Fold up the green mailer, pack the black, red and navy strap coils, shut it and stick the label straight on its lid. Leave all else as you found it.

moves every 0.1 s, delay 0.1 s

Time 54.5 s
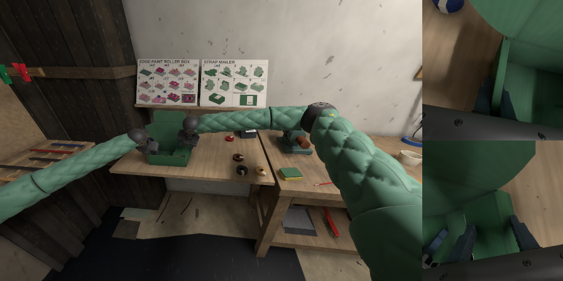C532 R463620418475588541594532491056e599550364 L415632423505583556600500491009e335597293 E492531

R502506498510503486493
R503507498510502486500
R502510499508501486500
R501512499505501486500
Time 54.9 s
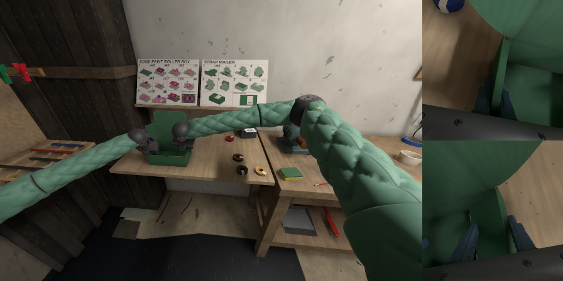C531 R463624418497583555599510490049e585543366 L415632423505583556600500491009e335597293 E492531

R503513499502501489493e473501504
R505513498501500494500e486503502
R507511498500500499493
R508507499 L503500500
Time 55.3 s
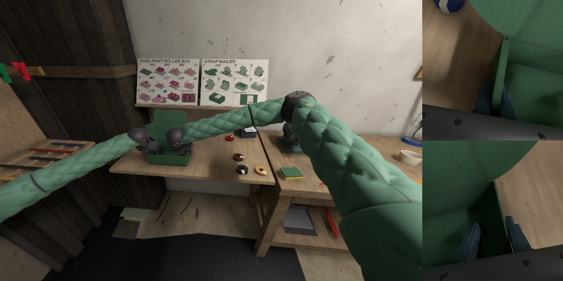C531 R465628418506582557599500490036e580541367 L416632423505583556600500491009e336596293 E492531

R508505499500500500493
R508504499
R507502499500500500493
hold
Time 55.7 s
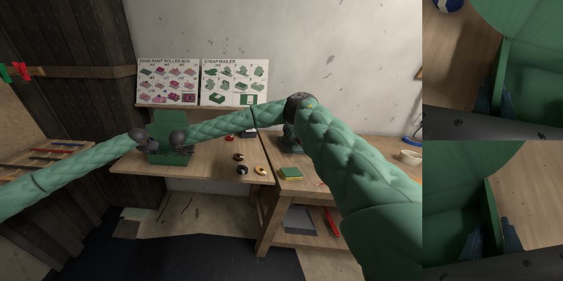C531 R467630418505582557600500490023e582542367 L416632423505583556600500491009e336597293 E492531

R504499499500500500493
hold
R502499500500500499493
hold
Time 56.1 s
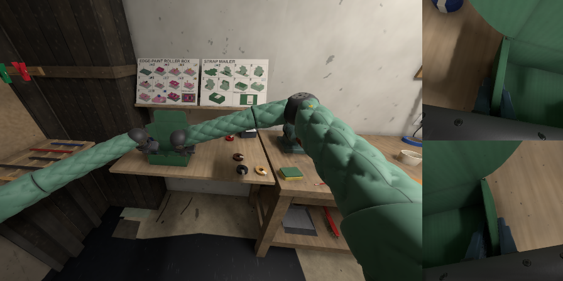C531 R467630418505582557600500490015e583542367 L416632423505583556600500491009e335597293 E492531

R501499499500501500495
R501499499
R501499499500501500495
hold
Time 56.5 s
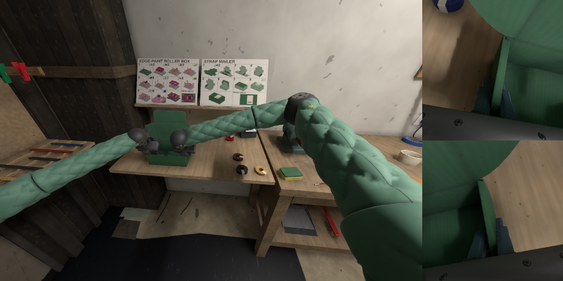C531 R468630418505582557600501490011e583542367 L416632423505583556600500491009e335597293 E492531

hold
hold
R500499499500500499497
R500506499
